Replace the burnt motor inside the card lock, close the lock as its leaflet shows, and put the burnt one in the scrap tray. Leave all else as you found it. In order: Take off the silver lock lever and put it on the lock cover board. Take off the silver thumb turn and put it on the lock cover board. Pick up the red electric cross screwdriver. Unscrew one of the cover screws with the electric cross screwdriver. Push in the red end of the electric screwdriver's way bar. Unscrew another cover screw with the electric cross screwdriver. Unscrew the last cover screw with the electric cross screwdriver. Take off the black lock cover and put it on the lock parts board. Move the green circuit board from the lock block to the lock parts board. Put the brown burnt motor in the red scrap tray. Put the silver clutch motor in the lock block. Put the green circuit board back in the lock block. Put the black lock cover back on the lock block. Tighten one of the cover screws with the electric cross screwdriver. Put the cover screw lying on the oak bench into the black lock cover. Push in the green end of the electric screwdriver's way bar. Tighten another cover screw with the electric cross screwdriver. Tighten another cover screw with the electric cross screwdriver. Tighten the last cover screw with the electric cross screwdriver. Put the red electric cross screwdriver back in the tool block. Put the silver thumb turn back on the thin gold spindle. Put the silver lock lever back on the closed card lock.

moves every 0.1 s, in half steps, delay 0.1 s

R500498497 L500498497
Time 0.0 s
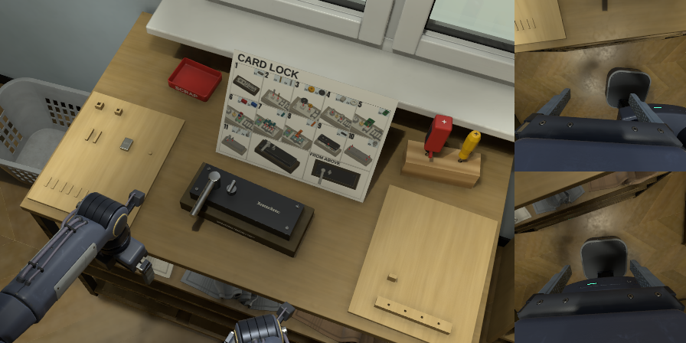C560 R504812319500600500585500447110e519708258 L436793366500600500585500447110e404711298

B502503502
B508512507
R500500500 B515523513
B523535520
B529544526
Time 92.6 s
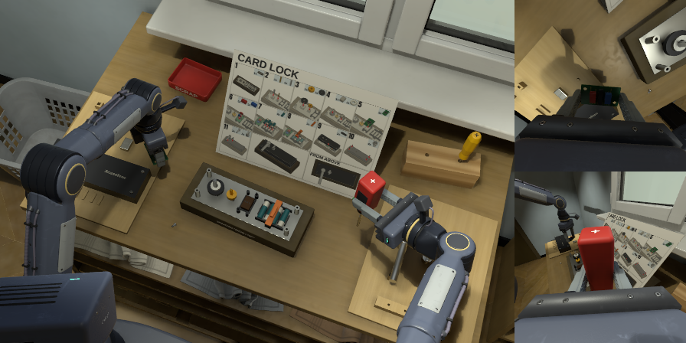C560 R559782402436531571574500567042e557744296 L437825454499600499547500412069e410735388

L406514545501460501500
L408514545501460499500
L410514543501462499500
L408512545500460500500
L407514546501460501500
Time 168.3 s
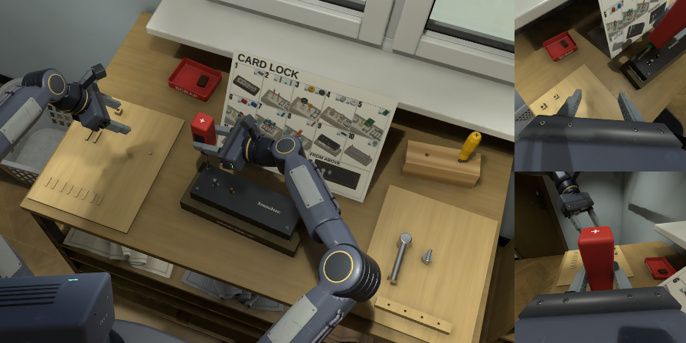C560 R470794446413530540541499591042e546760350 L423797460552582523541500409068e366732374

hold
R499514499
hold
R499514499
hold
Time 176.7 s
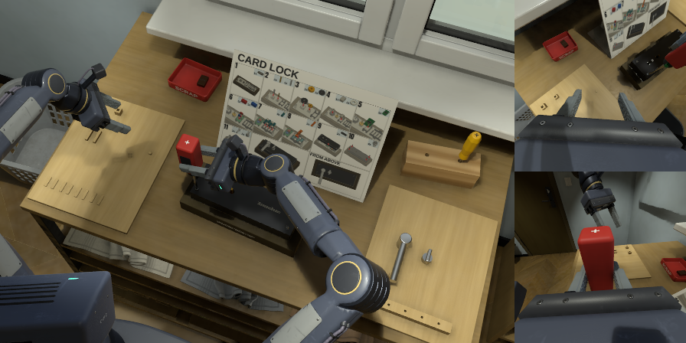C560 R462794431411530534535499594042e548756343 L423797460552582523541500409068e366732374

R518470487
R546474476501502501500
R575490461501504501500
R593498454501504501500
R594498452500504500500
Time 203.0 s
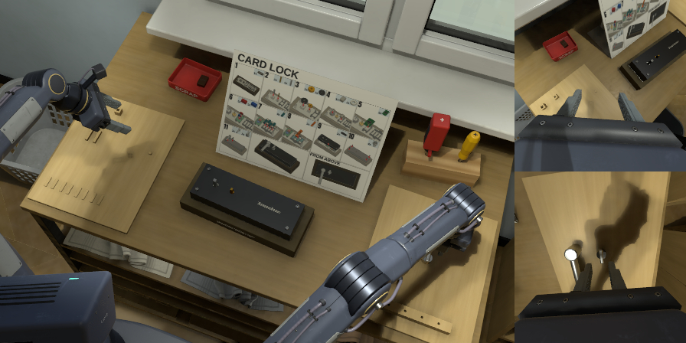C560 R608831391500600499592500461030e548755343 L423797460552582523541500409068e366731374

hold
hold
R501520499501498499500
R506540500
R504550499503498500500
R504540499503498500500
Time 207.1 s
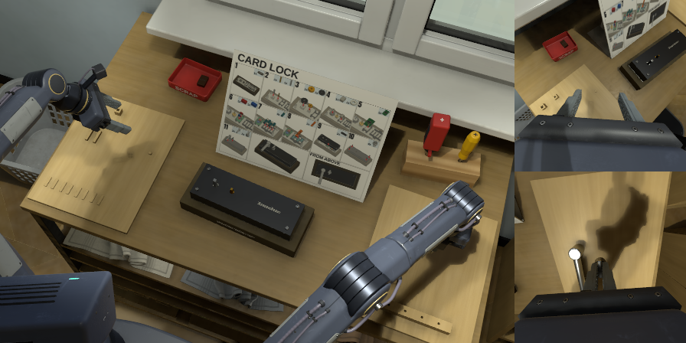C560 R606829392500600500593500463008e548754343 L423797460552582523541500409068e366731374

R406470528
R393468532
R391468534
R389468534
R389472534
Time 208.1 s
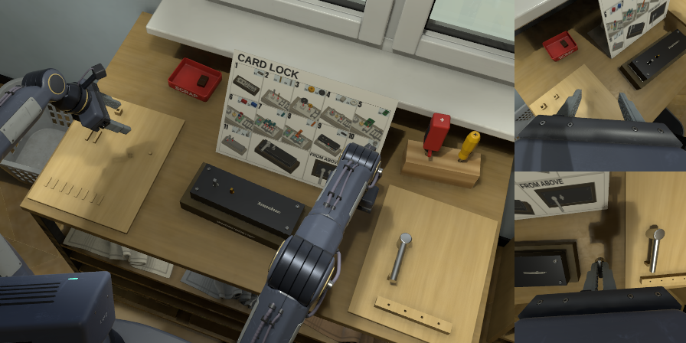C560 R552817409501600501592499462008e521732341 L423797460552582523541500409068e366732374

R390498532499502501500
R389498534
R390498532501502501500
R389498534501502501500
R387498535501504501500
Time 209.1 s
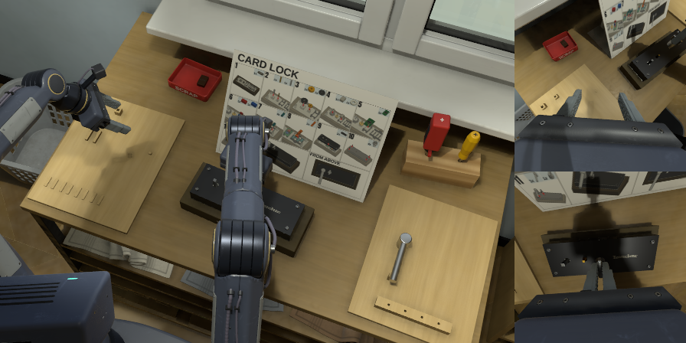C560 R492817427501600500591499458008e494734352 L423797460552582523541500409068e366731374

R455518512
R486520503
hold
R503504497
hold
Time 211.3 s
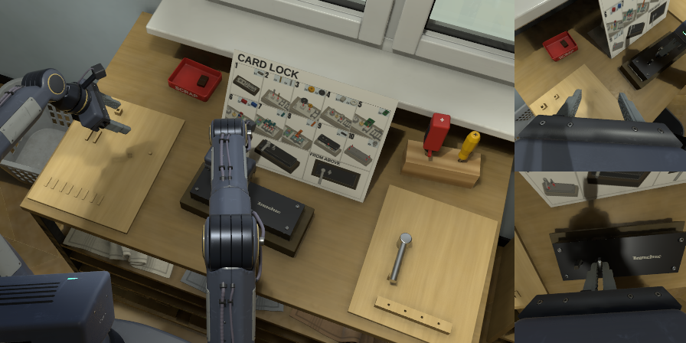C560 R488824429500600500590500457008e492737355 L423797460552582523541500409068e366731374

hold
hold
R501506499
R501514499
R500516497499500499500
R500512497
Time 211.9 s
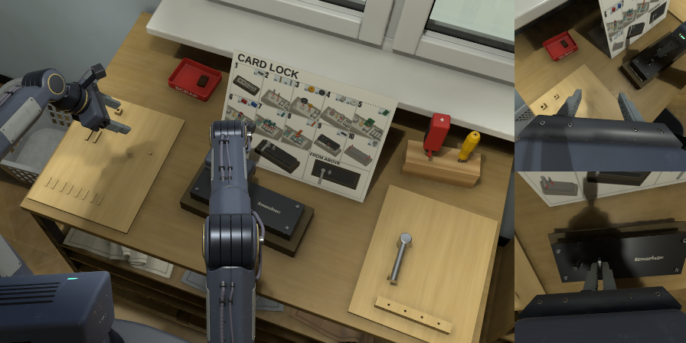C560 R488826429500600500590500457008e492737356 L423797460552582523541500409068e366731374

R503512497
R503516497500500500500
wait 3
R503512497
R503506497
R503500497
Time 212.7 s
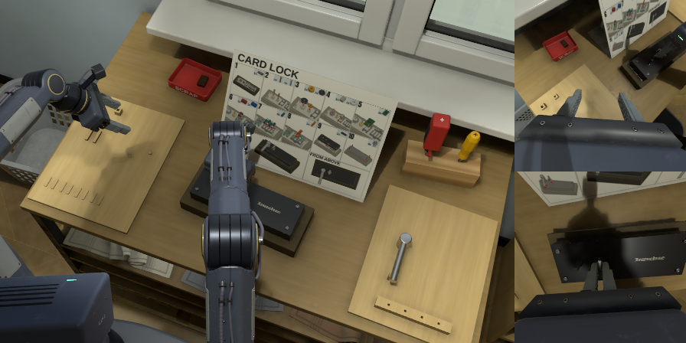C560 R488826429500600500591500457008e492738356 L423797460552582523541500409068e366732374

R503496497
R503494497
hold
hold
R503494497500500500522
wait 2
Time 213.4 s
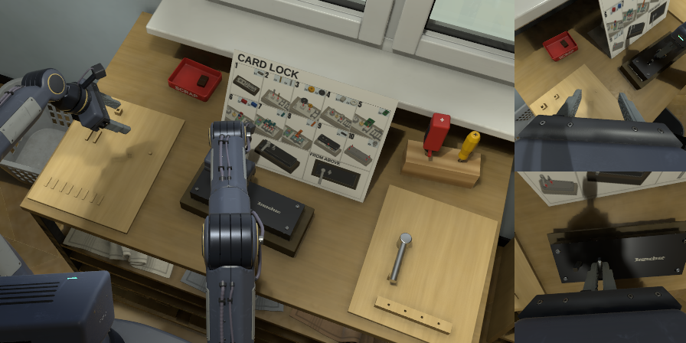C560 R488826429500600500591500458008e492737356 L423797460552582523541500409068e366731374

hold
R500496497
hold
hold
hold
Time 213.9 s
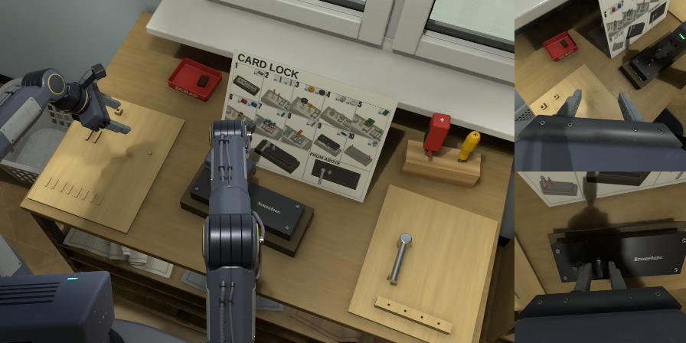C560 R488826429500600500590500457030e492737356 L423797460552582523541500409068e366731374

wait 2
R500488497
R504474496500500500514
R521460493
R544456487
R575472478e530484479
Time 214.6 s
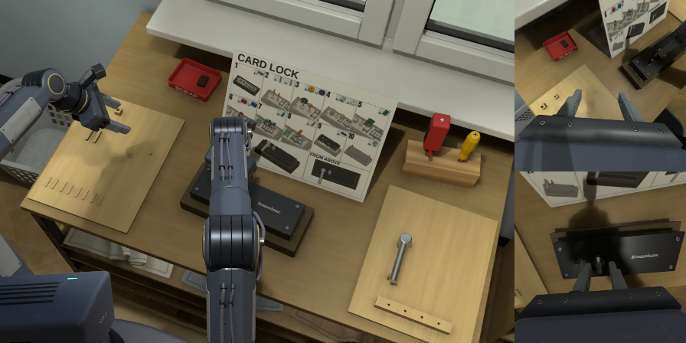C560 R489821428500600500591500458039e493736354 L423797460552582523541500409068e366731374

R599494471
R613508468
R617508466
R613508468
R613508468
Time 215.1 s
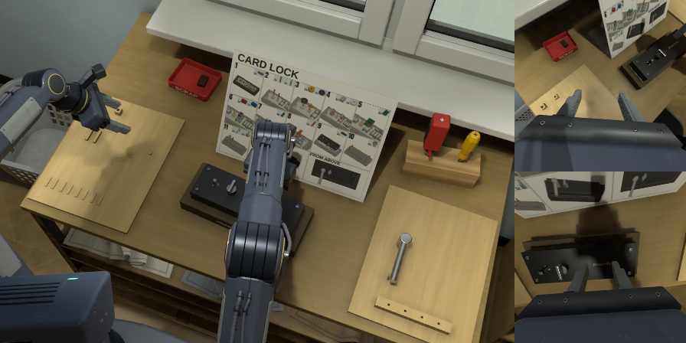C560 R514819422500600500591500457044e504733349 L423797460552582523541500409068e366732374

R611508469
R614508466
R613508468
R613508468
R616510468
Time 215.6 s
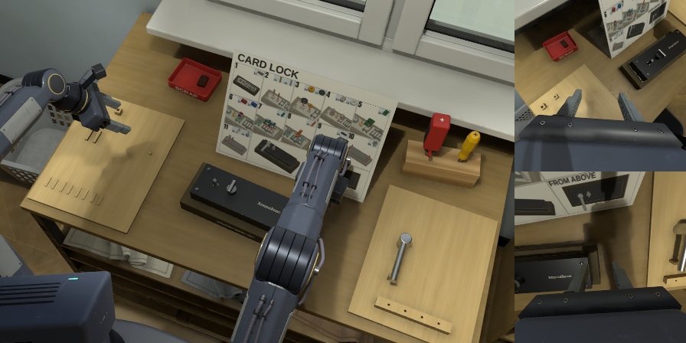C560 R542821415500600500591500458044e517734346 L423797460552582523541500409068e366732374

R614514466501498499500
R611518466
R609520469500496500500
R609522469500496500500
R609526469500494500500
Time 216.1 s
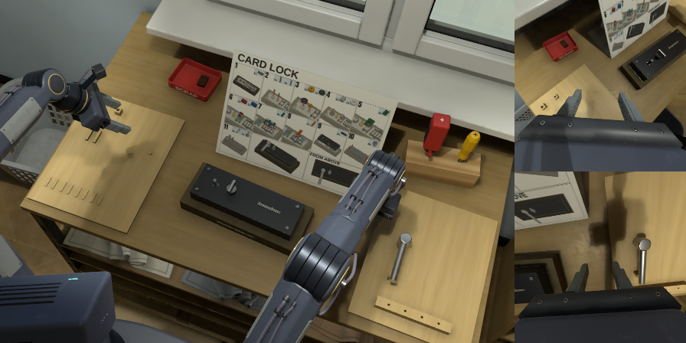C560 R571825407500600500591500459044e530740345 L423797460552582523541500409068e366732374

R599524471
R583522475500496500500
R556514483
R534508488500498497500
R513500496
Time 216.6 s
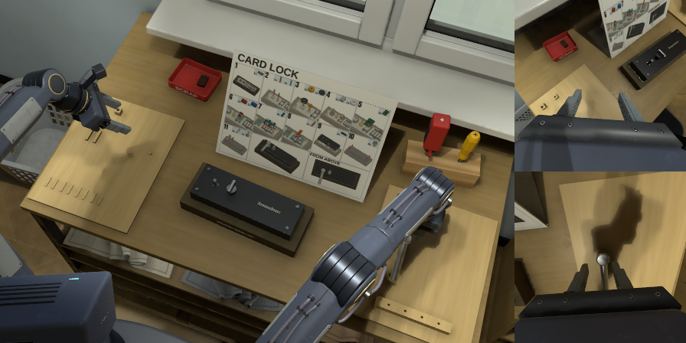C560 R595831401499600500593500463044e542752346 L423797460552582523541500409068e366732374

hold
R499498499
hold
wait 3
R497498500
hold
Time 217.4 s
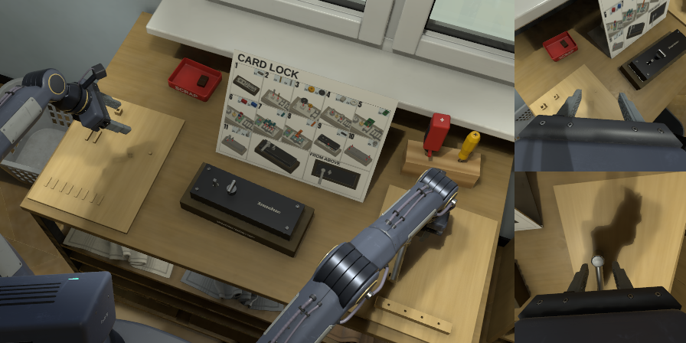C560 R596832401501600500593499463044e543753346 L423797460552582523541500409068e366732374

hold
hold
R496524499501498501500
R492546500
R493550499
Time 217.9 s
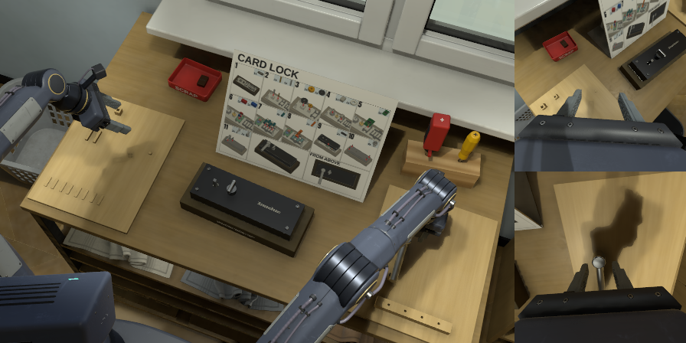C560 R596835401500600500593500464044e543753347 L423797460552582523541500409068e366732374

R496536499
R500530497
R500528497
R500520497
hold
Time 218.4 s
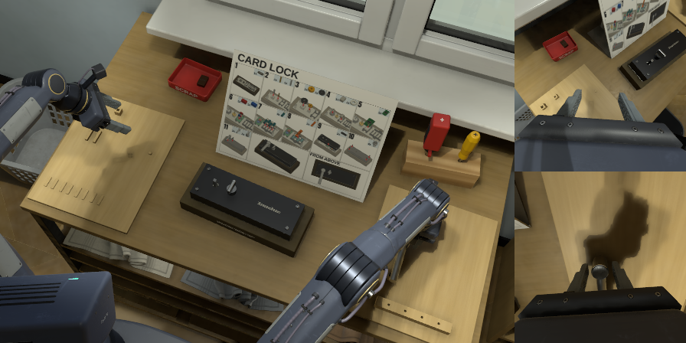C560 R595844401500600500593500464044e544756348 L423797460552582523541500409068e366732374

hold
R499496499500500500460
R499496499500500500460
R500498500500500500460
hold
hold
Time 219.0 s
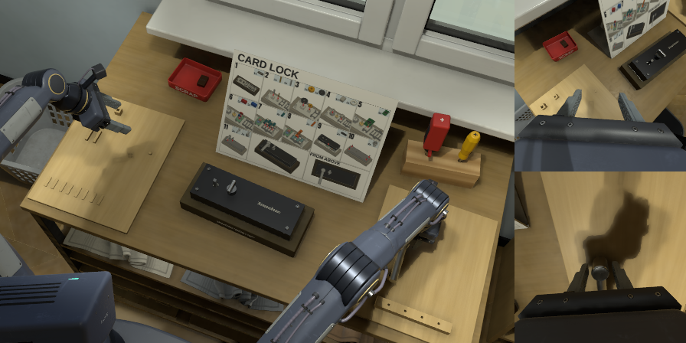C560 R595845401500600500593500464044e544757348 L423797460552582523541500409068e366732374

R499498499500500500467
hold
hold
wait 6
R499484499
R499466499
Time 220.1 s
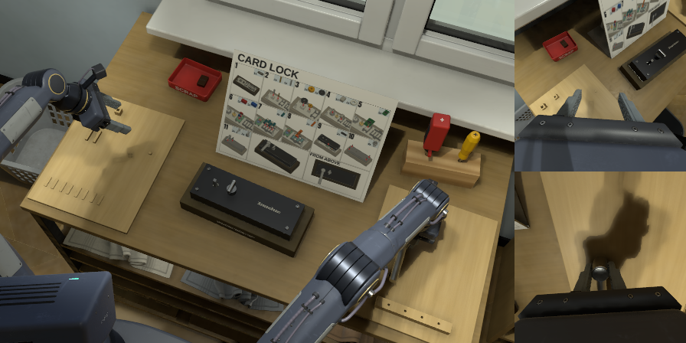C560 R595845401500600500593500464029e544757348 L423797460552582523541500409068e366732374

R499442499
R499432496
R500438497
R500456497
R499478499
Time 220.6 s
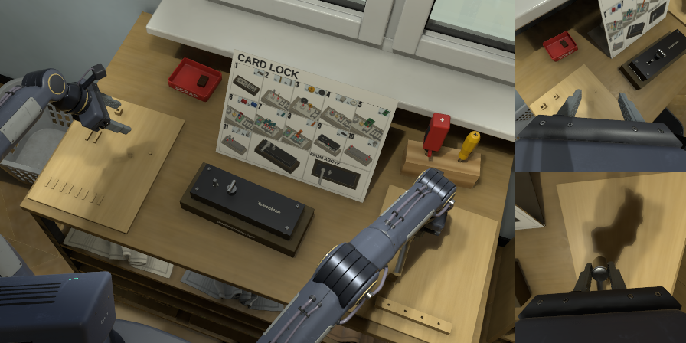C560 R595831401500600500593500464029e543752346 L423797460552582523541500409068e366731374

R499490499
hold
hold
R490494502
R476490504
R451478513e470474505
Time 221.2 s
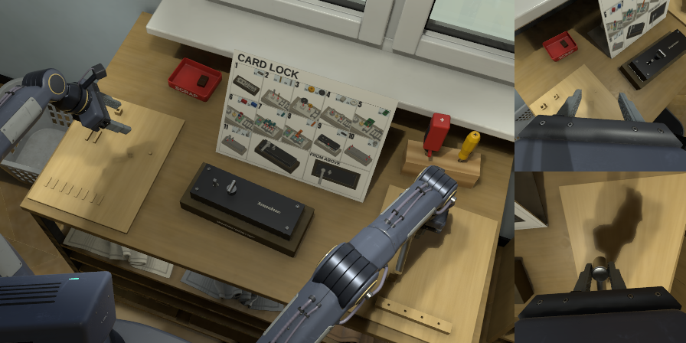C560 R595829401500600500593500464029e542751346 L423797460552582523541500409068e366732374

R429470518e459464505
R408462525
R398460526
R393460529
R394462528
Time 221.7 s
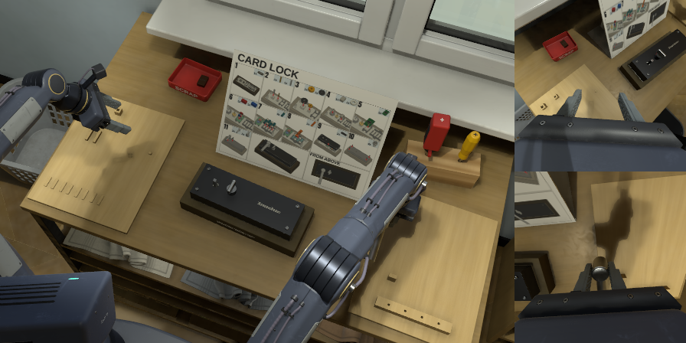C560 R576822407500600500593500464029e532741345 L423797460552582523541500409068e366731374

R391466528
R391472528500502503500
R391480528
R393484529
R389488531500502500500
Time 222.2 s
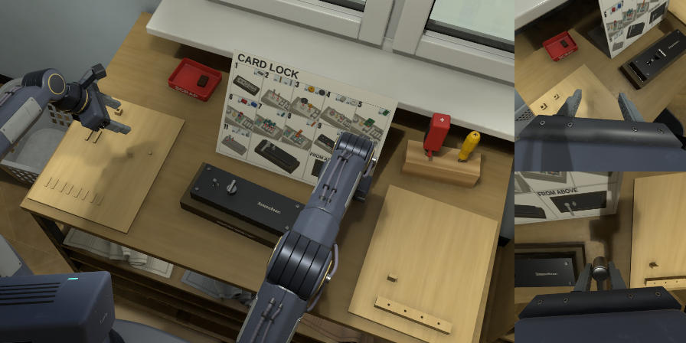C560 R549815414499600500593501463029e520734344 L423797460552582523541500409068e366731374

R389494531
R387496529500502500500
R393498529500502500500
R393498529
R389496531499502501500
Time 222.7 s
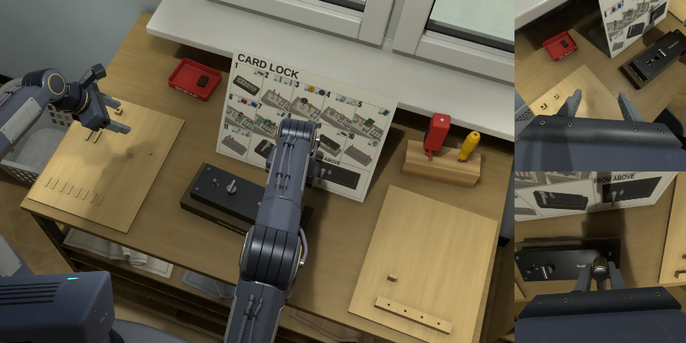C560 R520814422500600500592500461029e508732347 L423797460552582523541500409068e366731374

R387496529
R391498528500504500500
R393498529e441518526
R394498528e439522527
R410506523501502501500
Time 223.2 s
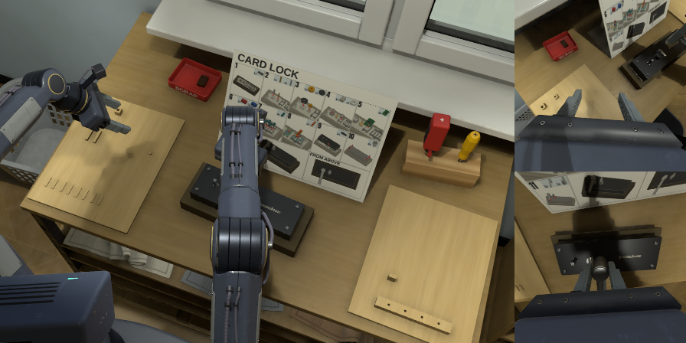C560 R492813430500600500591500459029e494735354 L423797460552582523541500409068e366731374

R429516518
R460522509
R486520503
R501510499
R503502497
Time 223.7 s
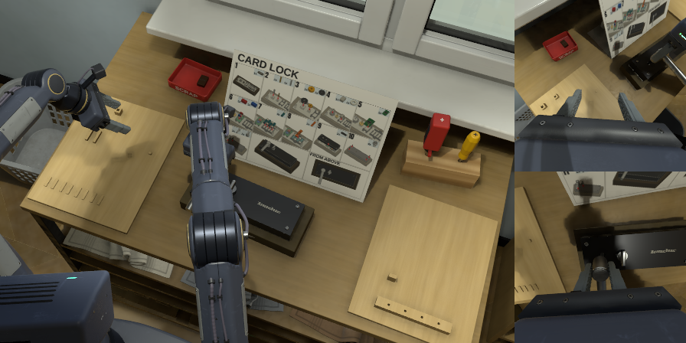C560 R476818434500600500591500458029e485740358 L423797460552582523541500409068e366731374

hold
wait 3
R503498497
R504498496
hold
hold
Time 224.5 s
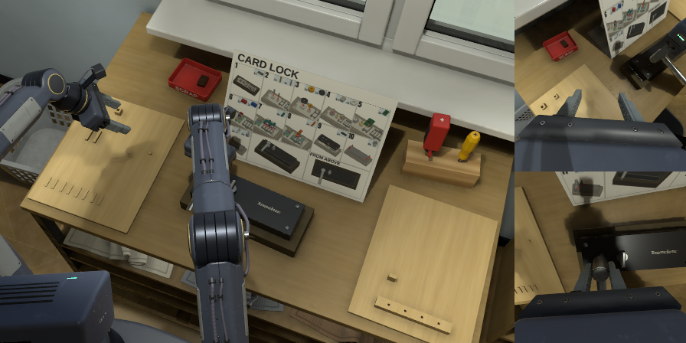C560 R477818434500600500591500458029e486740358 L423797460552582523541500409068e366731374

hold
R503504497499500499500
R506512497
R506514497
R503508497
R500504497
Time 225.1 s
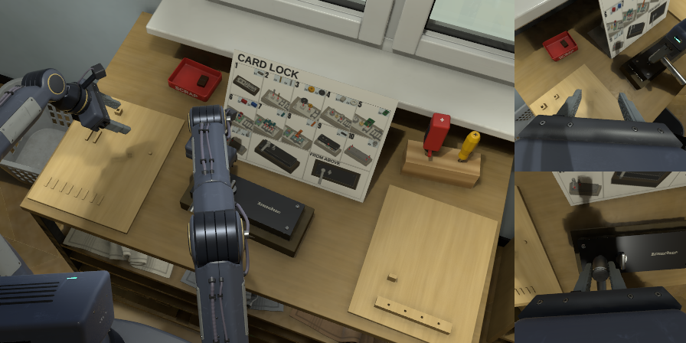C560 R477821434500600499591499458029e486740359 L423797460552582523541500409068e366731374

R500504497
hold
R501500499
hold
hold
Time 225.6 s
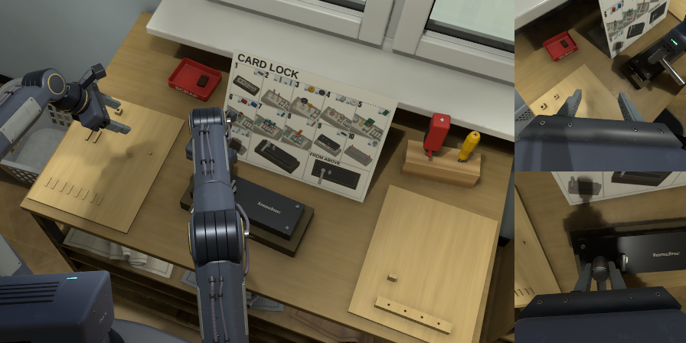C560 R477822434500600500591500458029e486741359 L423797460552582523541500409068e366731374

R501510496
R501524496
R500526497
R500520497
R500514497
